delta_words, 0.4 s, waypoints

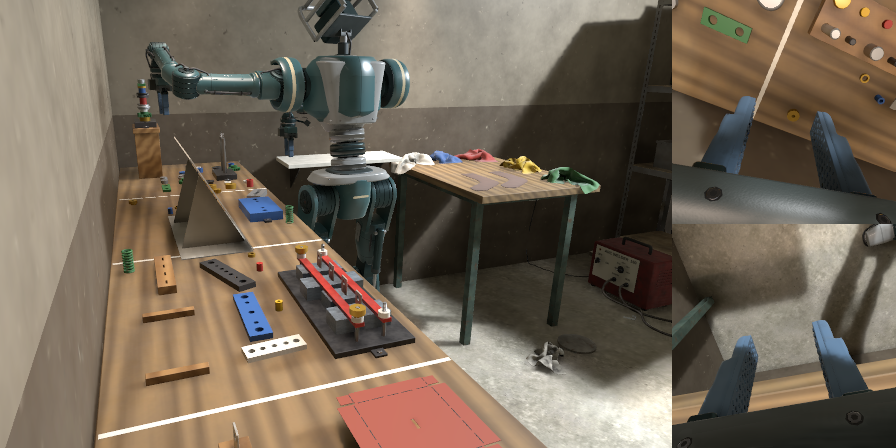R -205 382 2256, 0 100 -1, 38 -1 -92, 44. L -630 172 1915, 0 100 1, 52 1 -85, 44. Base. Camera 1344, 0 30 95, 100 -1 0

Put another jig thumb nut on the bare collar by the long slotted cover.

R right 0 L left 10 up 5 near 15 ccw 9 B500500500
